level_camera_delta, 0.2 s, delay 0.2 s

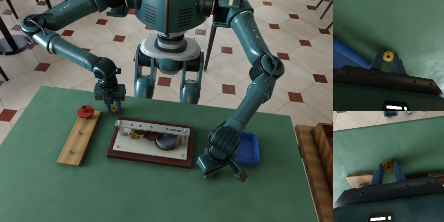R -194 719 588, 0 100 0, 100 0 -2, 29. L 169 719 315, -1 100 0, -91 -1 -42, 27. Base. Camera 1586, 2 78 63, 100 -3 0

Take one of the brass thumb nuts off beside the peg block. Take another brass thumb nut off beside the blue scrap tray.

R500501500500500500517 L500501500500500500519 B500500500
